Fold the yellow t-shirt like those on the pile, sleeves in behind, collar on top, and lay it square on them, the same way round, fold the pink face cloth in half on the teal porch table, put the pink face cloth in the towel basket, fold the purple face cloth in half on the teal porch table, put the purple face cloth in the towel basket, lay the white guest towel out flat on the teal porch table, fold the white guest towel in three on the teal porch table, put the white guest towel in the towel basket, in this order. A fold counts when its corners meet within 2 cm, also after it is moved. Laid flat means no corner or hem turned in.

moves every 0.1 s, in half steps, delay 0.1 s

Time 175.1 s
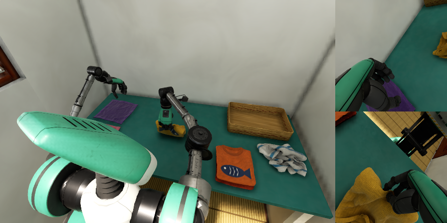C538 R503667433508590542482543411000t519551619i532558625m504554624r488552621l472553609e530625361 L427640471500600500433500426040t514481625i521425625m504426625r487425622l472423609e380637391

R502444496498512500500e488464497
R504444496500512500500e490466497
R507446495498512500500e486464497
R507446493498512500500
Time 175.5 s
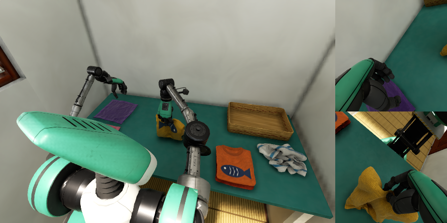C538 R504655432512591540474542413000t519551619i532558625m504554625r488552621l472553609e528617360 L426640471500600500433500426040t514481625i521425625m504426625r487425622l472423609e380637391

R505446492498510500500
R505452492500508500500
R503458492500508500500
R503468492500506500500
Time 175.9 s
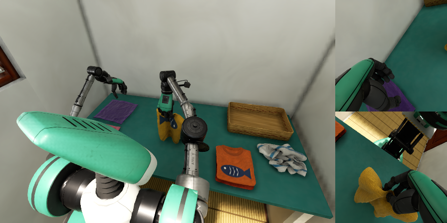C538 R505645430514591538468541415000t519552619i532558625m504554625r488552621l472553609e526612360 L426640471500600500433500426040t514481625i521425625m504426625r487425622l472423609e380637391

R503478494500504500500
hold
R500496500
hold
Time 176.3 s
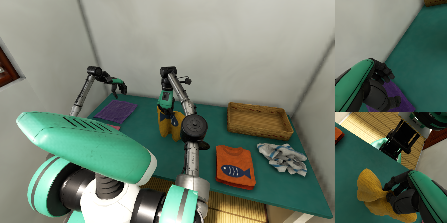C538 R505641430515591538466541415000t519552619i532558625m504554625r488552621l472553609e525610359 L427640471500600500433500426040t514481625i521425625m504426625r487425622l472423609e380637391

hold
hold
hold
R501498494500504502500e510492499 L502500496500502498500
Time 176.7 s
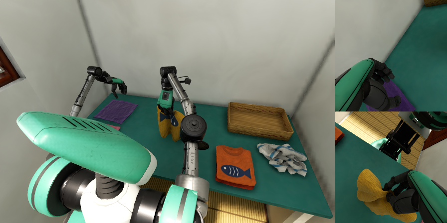C538 R505641430515591538466541415000t519552619i532558625m504554625r488552621l472553609e525610359 L427640471500600500433500426040t514481625i521425625m504426625r487425622l472423609e380637391

R503496490500508502500 L503502494502504498500
R505494488502514500500 L505504492504504496500
R505494484502518502500 L509502491505506494500
R506494478502520502500e541492488 L509506487505508494500
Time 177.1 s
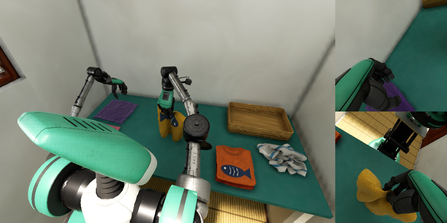C538 R506640428518591537459541418000t519552619i532558625m504554625r488552621l472553609e531609358 L428640470502600502431503428040t514481625i521425625m504426625r487425622l472423609e378639390

R506492476502524502500e544488482 L511508485505510492500
R508490477502526504500t502525484 L513508485507510493500
R510494477502526504500 L513510485507510493500
R512494479502526504500m500490495e540494480 L513508485505510492500e492512497
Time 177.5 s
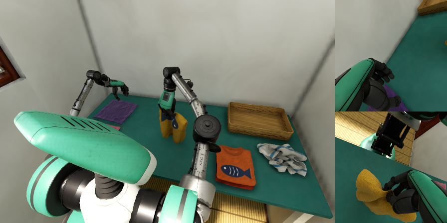C538 R508639423522591535444541428000t519552619i532558625m504555625r488552621l472553609e540608354 L430642467507600506426510433040t514481625i521425625m504426625r487425622l472423609e375643387

R514494479502526502500 L513508485505510492500e489522493
R514492479502524502500m501489494 L516508483507510493500
R516492481502524502500t503525484i488479491r500499500 L515510485507508493500
R517490486504526504500 L515506485507508491500
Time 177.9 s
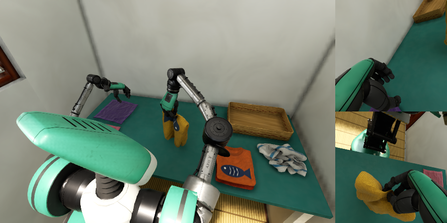C538 R511638419526591532431541440000t518552619i531557625m503555625r488552621l472553609e548607350 L434644464513599510422516439040t514481625i521425625m504426625r487425622l472423609e373647386

R517494486502526504500e528494480 L514510483505510492500
R517494486502526502500i492474488 L516510483505510492500
R519494488502526502500 L515510487505510492500
R521496492501524506500t504524484 L515512487505510492500
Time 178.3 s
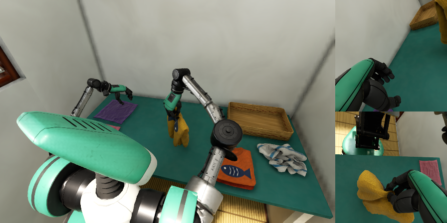C538 R515636416530591528420540455000t516553619i525562627m503556625r488551622l472553609e554607346 L438646461520597513420524445040t514481625i521425625m504426625r487425622l472423609e371651383

R521496494503524508500 L515510489505508492500
R521496494503524508500 L515508487503508492500
R521494492503524508500 L515508487503508494500
R521494492503524510500 L515510487503508492500
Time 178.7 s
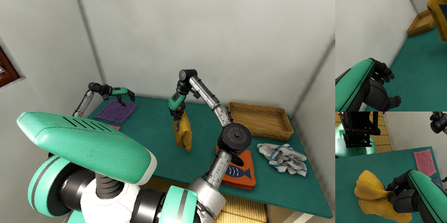C538 R519636414529593524411536471000t516553619i524562627m503556625r488551622l472553609e560608342 L441649459526596514418529451040t514481625i521425625m504426625r487425622l472423609e370654382

R523496492503524510500 L515508489505508492500
R523496492503524510500 L515510489503506494500
R523496492503522510500 L515510489503506494500
R525496492501522510500 L515510487503508492500
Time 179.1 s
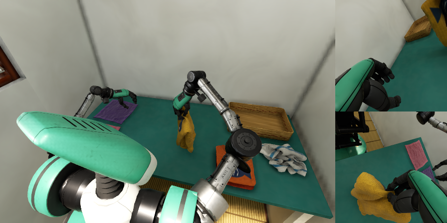C538 R525635413525594521404528491000t516553619i524562627m503556625r488551622l472553609e565610337 L445651456532594515417535457040t514481625i521425625m504426625r487425622l472423609e370657380

R525496492501524510500 L517510488503508492500
R525496490503524510500 L517510489503508492500
R525496490503524508500 L517512489505508492500
R527496490503524508500 L517510488505508494500
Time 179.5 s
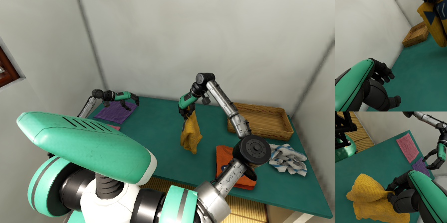C538 R530634411522596518403521508000t516553619i524562627m503556625r488551622l472553609e571612331 L449653454538591516417541463040t514481625i521425625m504426625r487425622l472423609e370660379

R527496492503524510500 L517510488503508494500
R527498492503524510500 L517510489503508492500
R527498490503524510500 L517512489503506492500
R525496490503522510500 L517510488503506494500
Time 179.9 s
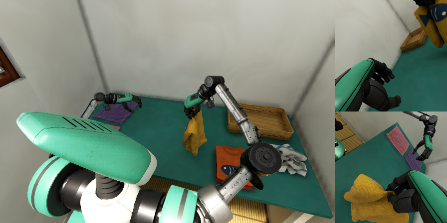C538 R536634409517597517404513526000t516553619i524562627m503556625r488551622l472553609e575614325 L453656452543589516417546469040t514481625i521425625m504426625r487425622l472423609e371663378

R525496490503522510500 L517510488503508494500
R527498492503524508500 L517510488503508492500
R527498492503526508500 L517510489503508492500
R527498492503524508500e513502469 L517510489503508492500
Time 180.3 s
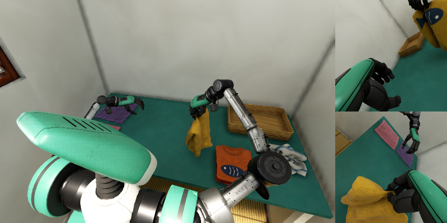C538 R541633407513598516410505543000t516553619i523562627m503556625r488551622l472553609e579616318 L457658449549586515418551475040t514481625i521425625m504426625r487425622l472423609e372667376

R527498494503524506500e511500469 L519510488501508492500
R528498497503526506500 L519512488501508492500
R528500497503526506500 L519514488501508492500
R528496499503524506500 L519510490501508492500
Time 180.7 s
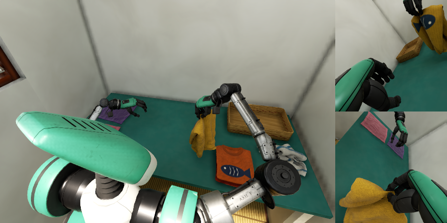C538 R547633407511598516419499559000t516553619i523562627m503556625r488551622l472553609e582617312 L461660447555583513420556480040t514481625i521425625m504426625r487425622l472423609e374670375

R530498501503524506500 L519510490501506492500
R530498501503524506500 L519510488503506492500
R530498501503524506500 L519510488503508492500
R532498503503526506500 L519510488501508494500
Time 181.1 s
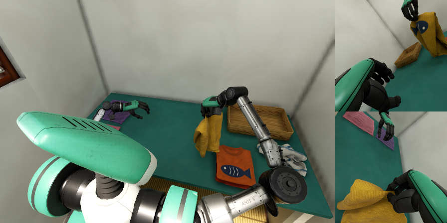C538 R553633407509598517430495571000t516553619i523562627m503556625r488551622l472553609e583618307 L465662445559580511422560484040t514481625i521425625m504426625r487425622l472423609e377673374

R532498503503526506500 L519510488501508494500
R532498503503524506500 L519512488501508492500
R532498503504524504500 L519512488501508492500
R530498503504526504500 L519510488501508492500
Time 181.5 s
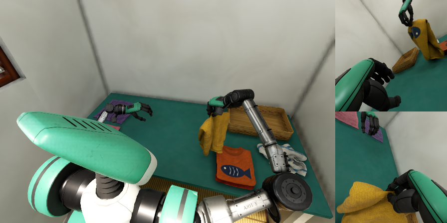C538 R560633408508598518444490582000t516553619i523562627m503556625r488551622l472553609e584619304 L470664442564576508424565489040t514481625i521425625m504426625r487425622l472423609e380676374

R530498503503526506500 L519510490503508492500e510508497
R530498503503524506500 L519510488503508492500
R530500503505524507500 L519510488501508492500
R534500501503526506500 L521510486501508492500
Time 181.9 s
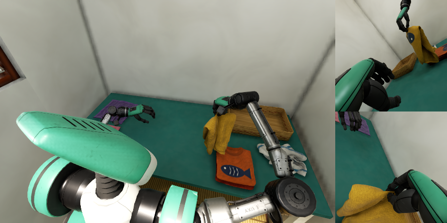C538 R567633409506598519463484592000t516553619i523563627m503557625r488551622l472553609e585620301 L475667439569572505428570495040t514481625i521425625m504426625r487425622l472423609e383679373

R538500501501526506500 L526512484501508492500
R542498502502526504500 L528514480501508492500
R544500502502526504500e499498488 L530514479499508492500
R544500502504524504500e501498490 L530512479499508492500
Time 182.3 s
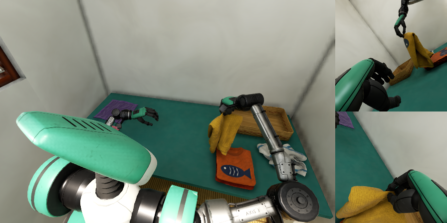C538 R575633409506598519480482596000t516553619i523563627m503557626r488551622l472553609e585620299 L480669436573568501432573499040t514481625i521425625m504426625r487425622l472423609e387682372

R544498502504524504500e501498494 L530512479499508492500
R546500502501526506500 L530514477499508492500
R546496502501526506500 L530514477501508492500
R544500502502526504500 L532514477501508492500
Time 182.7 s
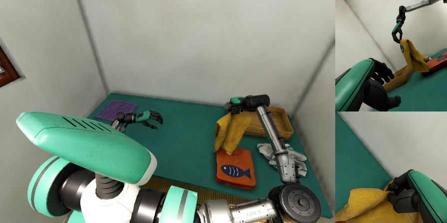C538 R585633410505598520499480598000t516553619i523563627m503557626r488551622l472553609e585620298 L487672431577563496437577503040t514481625i521425625m504426625r487425622l472423609e392685370

R542498502502524504500 L530512479499508492500
R538500501502522504500 L526510480499508494500
R532498501502520504500 L522508482501506494500
R524498502500514502500 L515506485501504494500
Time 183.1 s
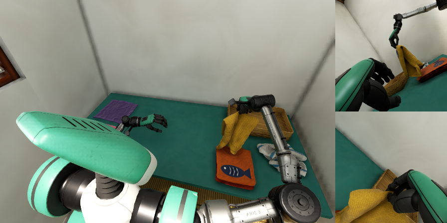C538 R594633411505598520517479596000t516553619i523563627m503557626r488551622l472553609e585620298 L493674426580559491441581506040t514481625i521425625m504426625r487425622l472423609e396687369

R516498501500510502500 L511504489
L507500495500502498500
L502500498500502500500
hold
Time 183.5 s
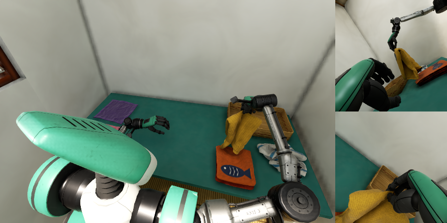C538 R597633411504598520523480595000t516553619i523563627m503557626r488551622l472553609e585620299 L495675425581557490443582507040t514481625i521425625m504426625r487425622l472423609e398688368

hold
hold
hold
hold
